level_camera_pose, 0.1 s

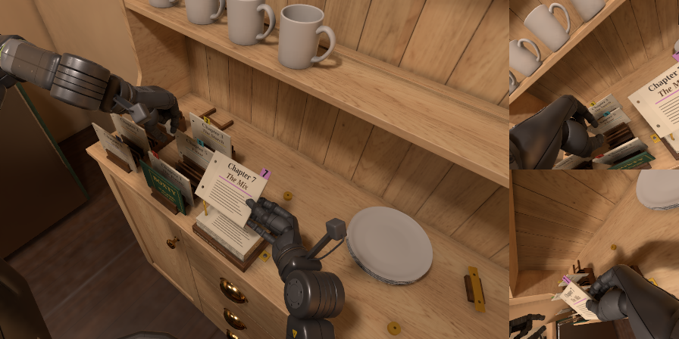R 16 538 372, -76 -3 65, 49 63 61, 0, tips 16 40 124, 21 57 125, 4 54 125, -13 52 121, -28 53 109. L -172 478 513, 6 100 8, -58 10 -81, 5, tips 15 -33 124, 15 -61 125, 6 -43 73, -10 -40 64, -22 -39 58. Base. Camera 726, 2 76 65, 100 -3 0
R504634343424497565549563561000t500500500i500500500m500500500r500500500l500500500 L457619378506600508442510419005t500500500i500500500m500500500r500500500l500500500 B500500500

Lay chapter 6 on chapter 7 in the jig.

R505637342424496565535582546000t501513495i499492497m500498498r500499500l500501500 L446624385506600508442510419004m500500501r500500502l501500502
